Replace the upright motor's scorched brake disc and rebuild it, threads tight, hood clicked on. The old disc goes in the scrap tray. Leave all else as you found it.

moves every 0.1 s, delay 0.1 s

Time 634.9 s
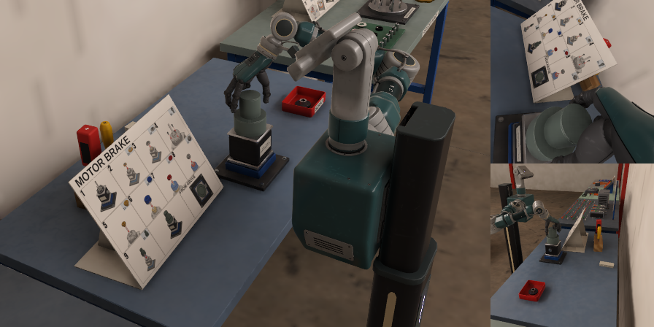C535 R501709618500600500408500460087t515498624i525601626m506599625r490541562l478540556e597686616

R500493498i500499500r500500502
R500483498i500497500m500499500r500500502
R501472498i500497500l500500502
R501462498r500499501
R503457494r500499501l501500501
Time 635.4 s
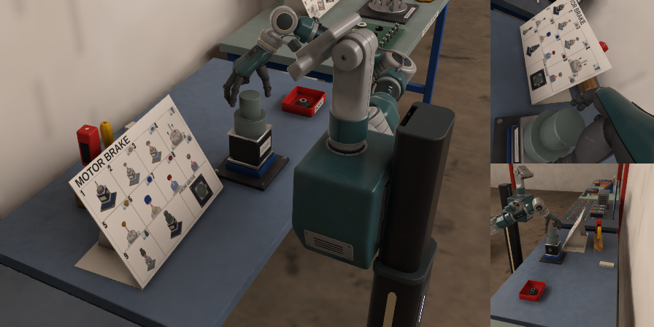C535 R501703618500600500408500460091t515494624i524600625m506600625r490541565l478540558e595687617

R505456487500500500500
R510461477
R515469467
R517479466l500499500
R514485473
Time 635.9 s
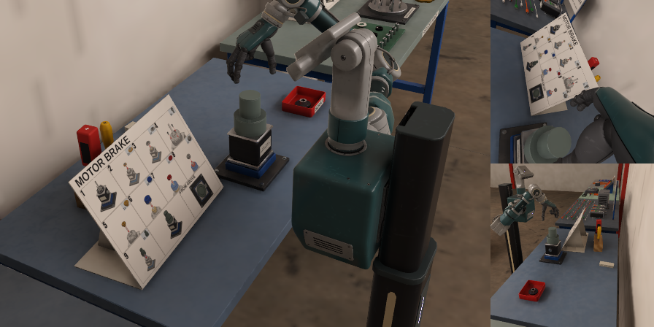C535 R504682609500600500408500460091t515494624i524599625m506600625r490540566l479540559e586687620

R508491483
R502496492
hold
R500500498
hold
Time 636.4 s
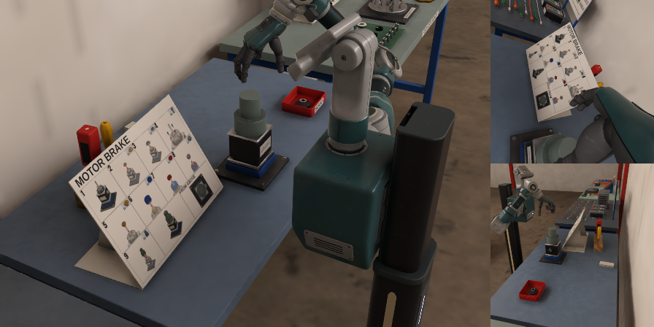C535 R508678602500600500408500460091t515494624i524599625m506600625r490540566l479539559e586686620

hold
hold
hold
hold
hold
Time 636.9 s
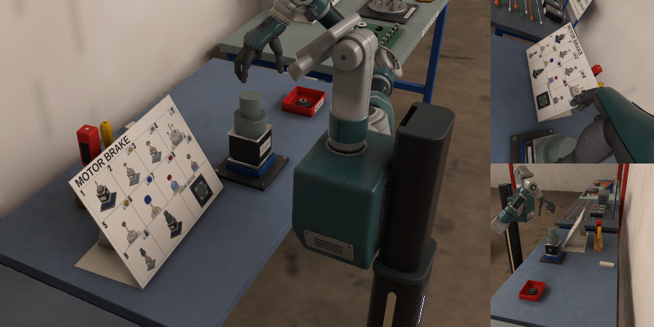C535 R508678602500600500408500460091t515494624i524599625m506600625r490540566l479539559e587686620

hold
hold
